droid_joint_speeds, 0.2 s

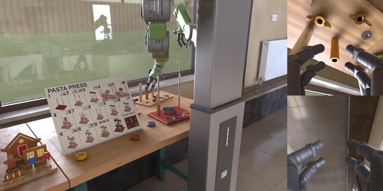R joints 28 27 64 33 94 159 79, 533 -512 378, -2 -27 -96, 100 -8 0, 39, tips 18 -28 147, 18 27 147, -18 27 146, -18 -27 146. L joints -46 32 28 23 8 -99 28, 538 -141 90, 29 24 -93, -63 78 0, 38, tips 19 27 147, 18 -27 147, -18 -27 146, -18 27 146. Torso joints 824. Base. Camera -673 883 509, 75 -60 -28, -63 -78 -2

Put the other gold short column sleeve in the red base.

[0.00, 0.00, 0.01, 0.00, 0.00, 0.00, 0.00, 0.69, 0.000, 0.000, 0.000, 0.000, 0.000, 0.000, 0.000, 0.000, 0.000, 0.000, 0.000, 0.000, 0.00, 0.24, -0.39, -0.13, -0.17, 0.35, -0.04, 0.70, 0.000, 0.000, 0.000, 0.000, 0.000, 0.000, 0.000, 0.000, 0.000, 0.000, 0.000, 0.000, 0.000, 0.000, 0.000, 0.00]
